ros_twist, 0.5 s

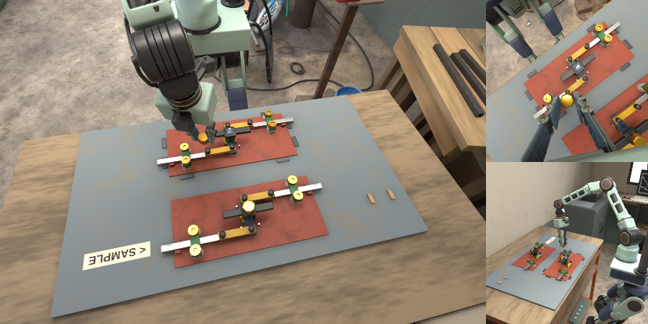R 485 -42 142, -24 9 -97, 37 93 0, 30. Base. Camera 863 -27 615, -51 12 -85, 20 98 2

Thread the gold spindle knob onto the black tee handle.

twist: {linear: {x: -0.098, y: 0.141, z: -0.041}, angular: {x: 0.00, y: -0.01, z: 1.38}}
gripper: {position: 0.019}
cmd_vel: {linear: {x: 0.000, y: 0.000}, angular: {z: 0.000}}
